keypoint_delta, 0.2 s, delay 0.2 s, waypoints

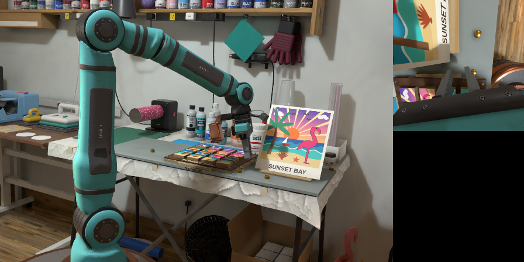R 210 360 1459, 22 97 -5, -27 1 -96, 30. Camera 440, 1 19 98, 100 -5 0

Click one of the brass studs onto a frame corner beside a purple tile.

R555515415498499505510498502
